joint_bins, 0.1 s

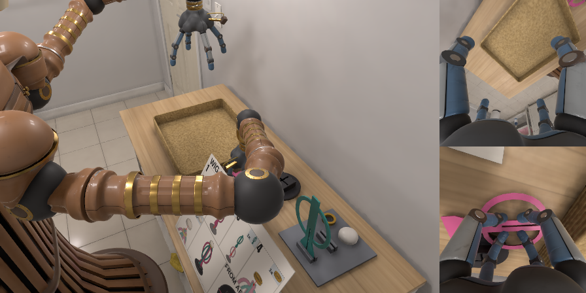R joints 36 91 -105 102 88 -75 9, 667 -120 809, 0 0 -100, 54 84 0, 38, tips 0 -29 178, 28 -2 177, -1 29 178, -30 2 178. L joints 53 110 -79 93 110 -99 134, 692 298 1151, 0 0 -100, 0 -100 0, 195, tips 0 110 179, 110 0 179, 0 -110 179, -110 0 179. Torso joints 226. Base. Camera 233 -823 1672, 33 70 -63, 89 -46 -4

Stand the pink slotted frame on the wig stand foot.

129 128 128 129 127 128 134 31 128 128 128 128 128 128 128 128 128 128 128 128 128 128 128 128 128 128 128 255 128 128 128 128 128 128 128 128 128 128 128 128 128 128 128 128
